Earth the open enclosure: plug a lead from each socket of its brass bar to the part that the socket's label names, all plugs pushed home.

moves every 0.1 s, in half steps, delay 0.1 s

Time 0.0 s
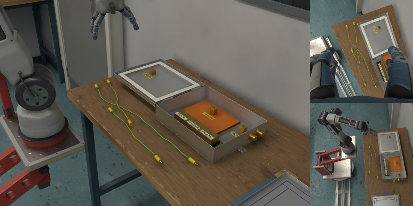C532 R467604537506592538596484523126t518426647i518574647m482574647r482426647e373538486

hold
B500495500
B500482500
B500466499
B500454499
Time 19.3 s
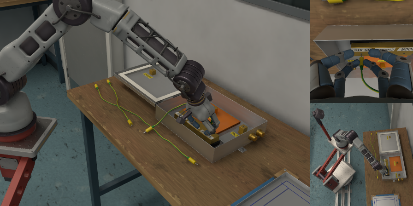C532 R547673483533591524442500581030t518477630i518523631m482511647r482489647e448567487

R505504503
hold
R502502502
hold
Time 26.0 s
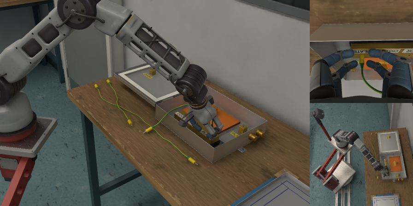C532 R549677484534591524442500581030t518477630i518523631m482523642r482479642e450569487

Rm500496504r500503504
hold
hold
hold
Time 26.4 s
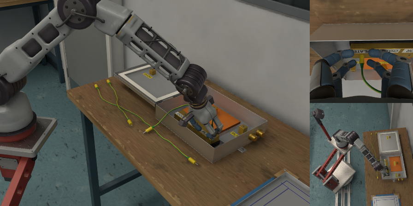C532 R549677484534591524442500581030t518477630i518523631m482521646r482479646e450569487

R492476492m500499500
R481450482
R473426474498502502500
R467416474495502505500
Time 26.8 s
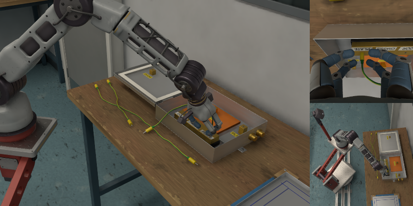C532 R547671482534591524442500581029t518478631i518523631m482520646r482480646e447566487

R455410482491504512500
R444418496487508520500
R440436513484512527500
R439454528481512531500
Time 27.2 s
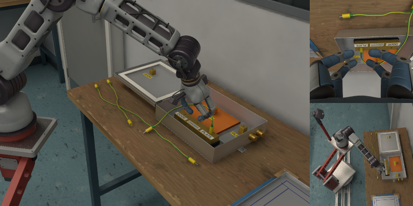C532 R536652479525596516446501584030t518478630i518523631m482520646r482480646e435555490

R435470535481512533500
R430478538480514535500
R427490542482514535500
R426500541482512535500
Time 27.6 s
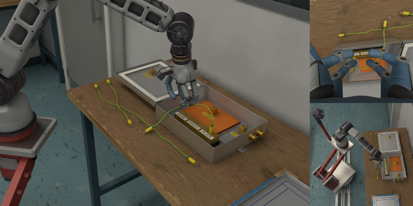C532 R523646485505600503453500588030t518477630i518523631m482520646r482480646e432552496

R426508539484512535500
R433516537485514533500
R441526534486514534500
R448540532488512534500
